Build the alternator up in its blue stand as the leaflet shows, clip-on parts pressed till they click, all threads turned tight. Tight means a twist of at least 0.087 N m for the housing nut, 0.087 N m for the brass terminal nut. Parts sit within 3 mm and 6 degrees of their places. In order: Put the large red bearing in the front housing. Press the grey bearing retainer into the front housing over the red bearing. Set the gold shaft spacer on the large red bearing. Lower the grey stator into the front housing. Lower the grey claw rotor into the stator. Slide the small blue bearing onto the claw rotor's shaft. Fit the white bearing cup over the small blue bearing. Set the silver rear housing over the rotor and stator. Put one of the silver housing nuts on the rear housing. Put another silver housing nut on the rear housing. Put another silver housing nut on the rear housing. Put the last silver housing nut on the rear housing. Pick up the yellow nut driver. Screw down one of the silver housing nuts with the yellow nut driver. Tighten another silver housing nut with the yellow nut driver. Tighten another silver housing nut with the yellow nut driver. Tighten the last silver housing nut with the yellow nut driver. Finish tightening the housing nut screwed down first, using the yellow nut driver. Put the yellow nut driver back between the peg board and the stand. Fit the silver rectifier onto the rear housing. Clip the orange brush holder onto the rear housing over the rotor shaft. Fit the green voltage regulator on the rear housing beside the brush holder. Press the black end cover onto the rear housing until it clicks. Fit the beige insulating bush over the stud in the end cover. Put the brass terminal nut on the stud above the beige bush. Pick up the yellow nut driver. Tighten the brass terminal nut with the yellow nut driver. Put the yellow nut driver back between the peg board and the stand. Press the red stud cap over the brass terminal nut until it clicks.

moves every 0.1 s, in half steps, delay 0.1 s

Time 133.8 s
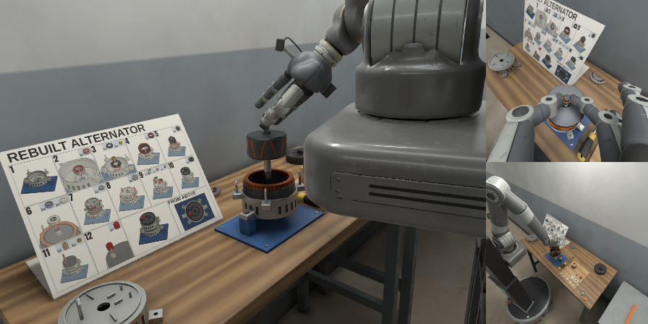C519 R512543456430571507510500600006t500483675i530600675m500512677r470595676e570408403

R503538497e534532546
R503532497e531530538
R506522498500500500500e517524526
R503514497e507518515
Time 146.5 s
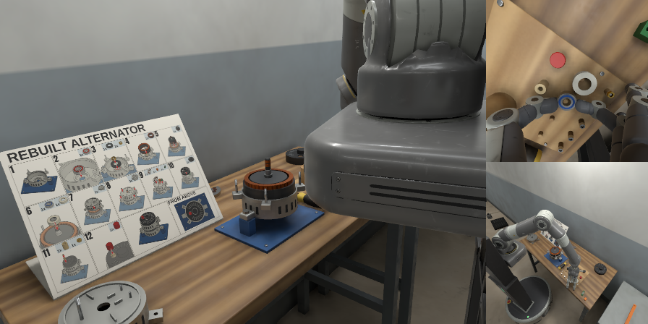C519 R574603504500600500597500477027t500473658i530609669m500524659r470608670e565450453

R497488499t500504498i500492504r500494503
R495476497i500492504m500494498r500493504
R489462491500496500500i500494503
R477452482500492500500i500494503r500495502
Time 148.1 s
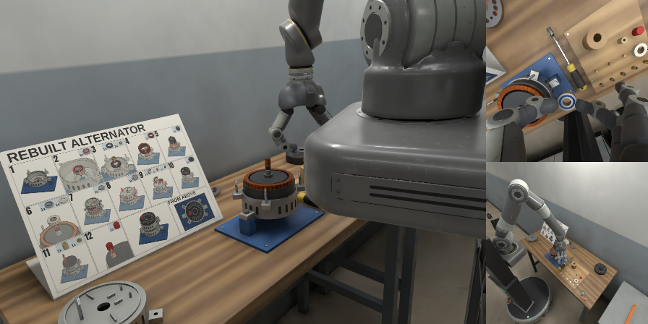C519 R529564470500600501597500526027t500474658i530595676m500524660r470594676e546414416

R431454449498478501500e490472444
R433460450498480501500e490480451
R444472457498482501500e491486465
R458490467498486501500e491494484
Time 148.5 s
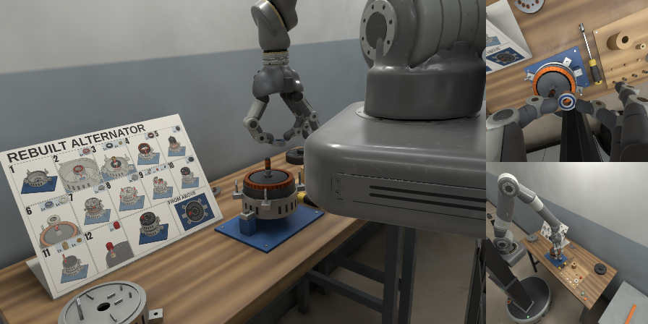C519 R515555459500600501591500541027t500474658i530595676m500524660r470594676e543408404

R470506478498490501500e492502501
R484516490
R494518496
R499512498
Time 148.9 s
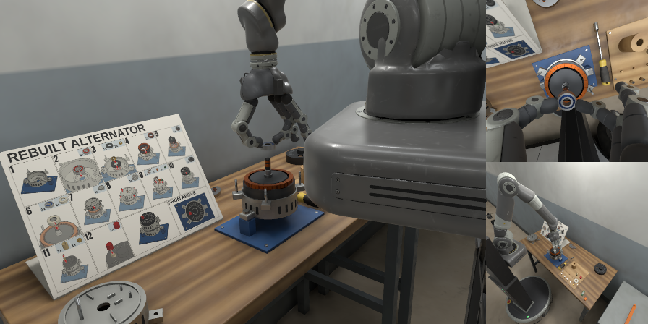C519 R511557456500600500589500545027t500474658i530595676m500524660r470594676e542409405

R500506500
hold
hold
hold
hold
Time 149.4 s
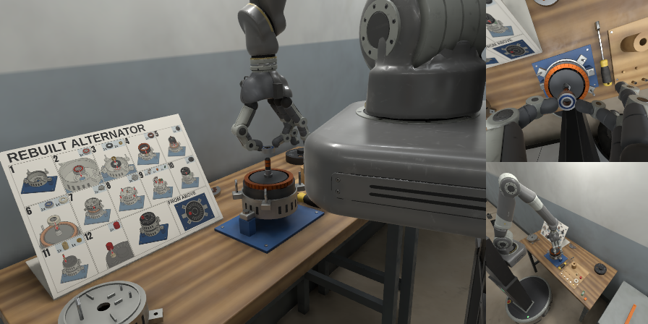C519 R511559455500600500589500545027t500474658i530595676m500524660r470594676e541410406

hold
R500502500
R500508500
R500512500
R498516501
R498516501
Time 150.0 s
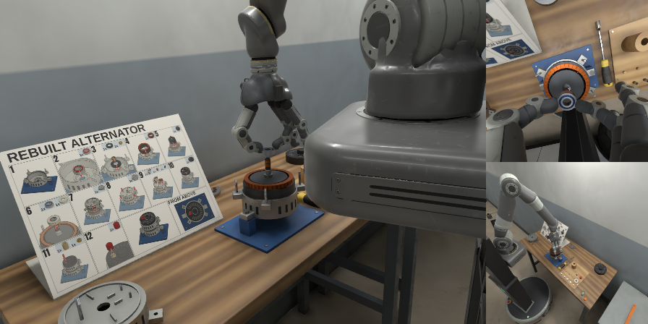C519 R511561456500600500589500545027t500474658i530595676m500524660r470594676e540411408

R500512500
R500508500
R499506498
hold
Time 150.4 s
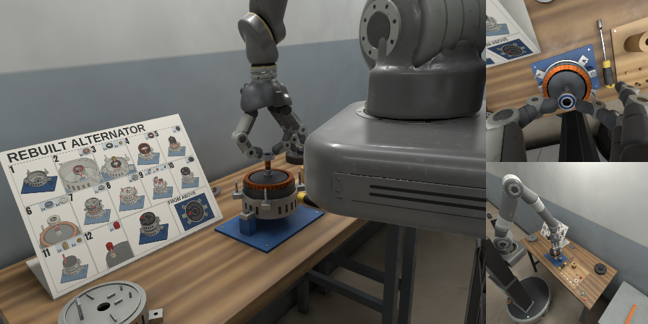C519 R510563456500600500589500545027t500474658i530595676m500524660r470594676e540411410

Rt500503499i500499500m500493497
hold
hold
R500504500
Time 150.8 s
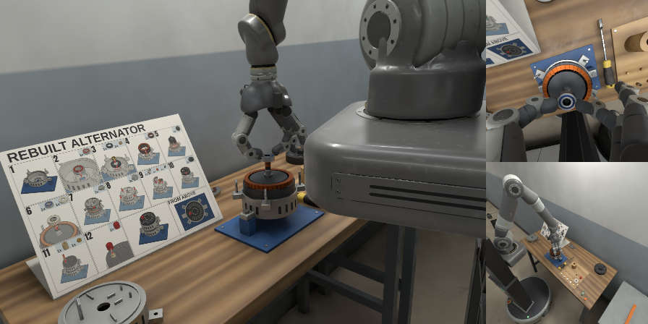C519 R510564455500600500589500545027t500473658i530594676m500523660r470594676e539412410

R500510500
R500518500
R500524500
R500524500
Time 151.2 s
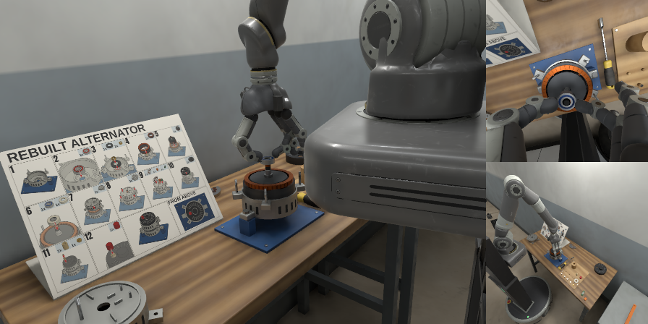C519 R510567455500600500589500545027t500473658i530594676m500523660r470594676e538413413

R500520500
R502512499
R500506500
R500502500
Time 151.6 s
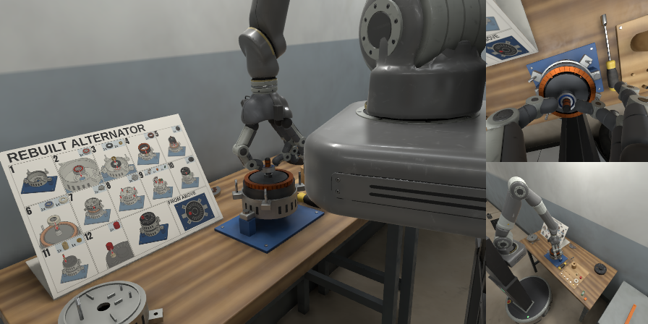C519 R510570455500600500589500545027t500473658i530594676m500523660r470594676e537415415

hold
hold
R500502500
R500504500
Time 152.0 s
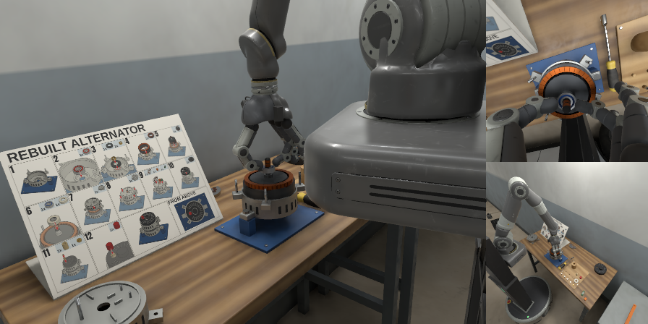C519 R510571455500600500589500545027t500473658i530594676m500523660r470594676e536415415

R500506500
R500508500
R500506500
R500504500
